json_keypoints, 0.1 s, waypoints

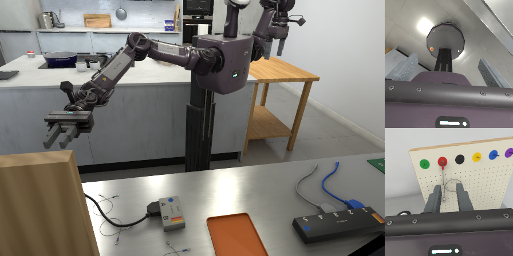R 210 -931 332, 72 -68 -9, -69 -73 0, 26. L 307 -19 445, 0 0 -100, 0 -100 0, 110. Base. Camera 777 -1061 655, -59 65 -49, 73 69 4
{"right": {"points": [122.8, -849.2, 341.9, 225.6, -914.5, 331.7, 193.8, -948.2, 331.6]}, "left": {"points": [307.1, -18.8, 564.8, 306.8, -83.6, 444.7, 306.8, 46.4, 444.8]}, "base": [0.0, 0.0, 0.000]}

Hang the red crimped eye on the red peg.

{"done": true}
